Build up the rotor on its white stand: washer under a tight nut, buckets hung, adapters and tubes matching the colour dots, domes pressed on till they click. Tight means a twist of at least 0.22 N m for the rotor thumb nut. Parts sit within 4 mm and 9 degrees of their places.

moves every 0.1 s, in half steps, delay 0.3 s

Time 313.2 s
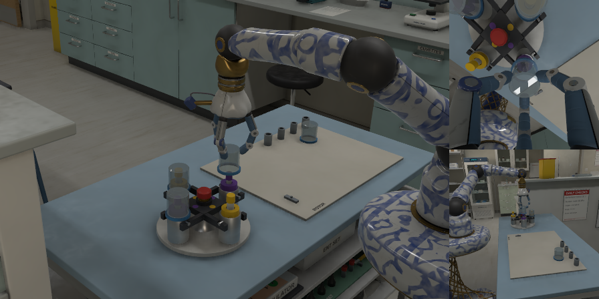C526 R505645549501600500544499590041t500472645i524514645m475515645e561575490

R503524504
R501528503
R500528500
R501528498
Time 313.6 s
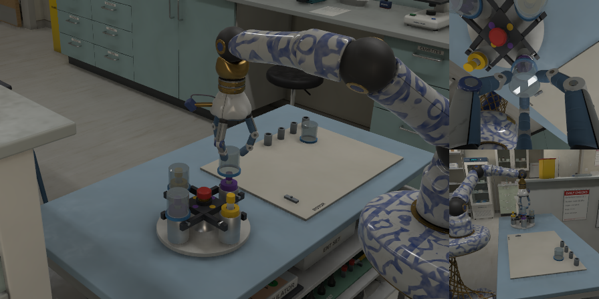C526 R505648550501600499543500590041t500472645i524514645m475515645e560576490

R500522500
R500514500
R500512500
R500512500
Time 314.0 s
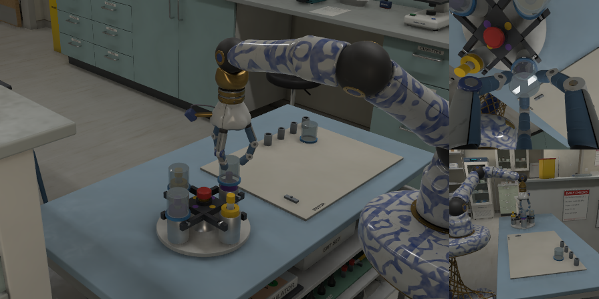C526 R505654550501600499543500590040t500472645i524514645m475515645e559578490

R500510500
R502510501
hold
hold
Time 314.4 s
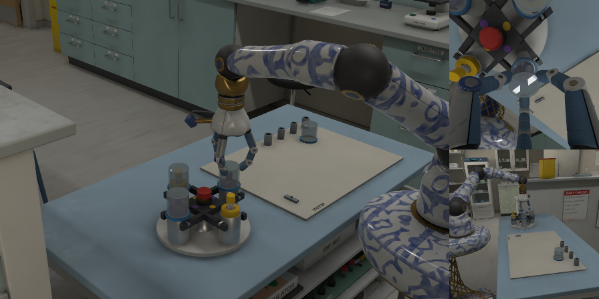C526 R505657550501600499543500590040t500472645i524514645m475515645e558579490

hold
R500506500
R500514500e494512495
R500520500
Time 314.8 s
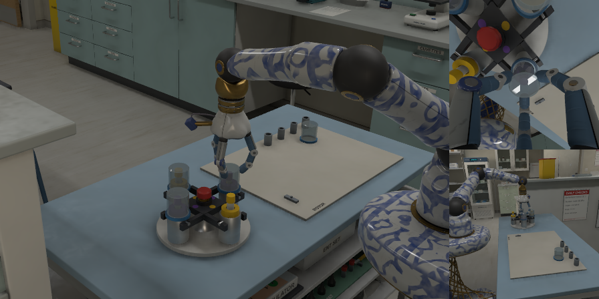C526 R506658550501600499543500590040t500472645i524514645m475515645e558579490

R500526500
Ri460477470m539477472
hold
R497514501
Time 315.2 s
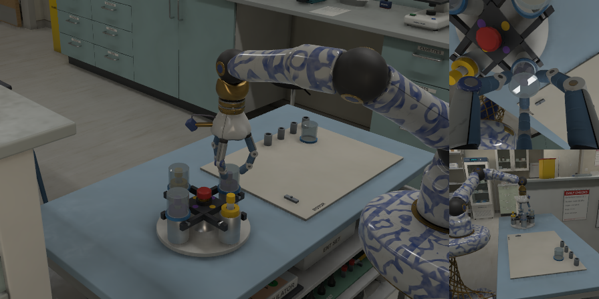C526 R506659550500600500544500590040t500472644i524514645m476515644e558580489

R497506501
R500496500
R500488500
R500488500
